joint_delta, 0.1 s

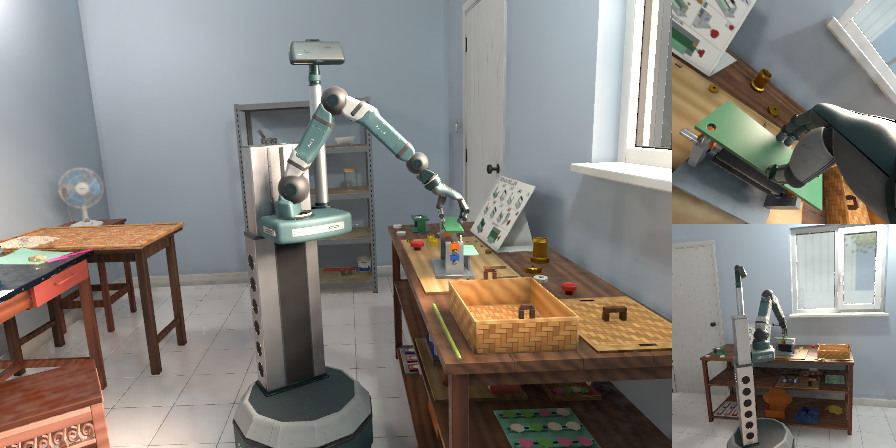R joints -52 23 112 7 2, 392 451 196, -1 2 -100, 64 77 1, 41, tips 13 20 124, 24 74 125, 7 78 125. Torso joints 608. Base. Camera 1685 -710 543, -86 47 -20, 48 87 -5

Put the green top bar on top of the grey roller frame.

R499499503497501486t504528492i499487497m499485495 B500500500
